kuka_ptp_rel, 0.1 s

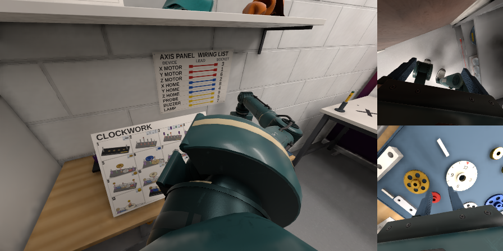R joints 116 130 -100 60 71 -90 4, -25 -765 842, 0 0 -100, -95 -30 0, 39. L joints 4 27 -48 114 18 -90 60, 292 112 664, 10 -5 -99, 13 -99 7, 110. Torso joints 366. Base. Head -72 34. Camera 58 -86 1312, 25 -78 -57, -95 -31 0

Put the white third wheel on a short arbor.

R: PTP_REL {A1 0.10, A2 -0.14, A3 -0.13, A4 -0.37, A5 0.02, A6 0.08, A7 -0.19}
L: PTP_REL {A1 0.02, A2 -0.07, A3 -0.06, A4 0.02, A5 -0.10, A6 -0.11, A7 0.06}
SET_base({forward -16.4, left 13.5, turn_left 0.00})
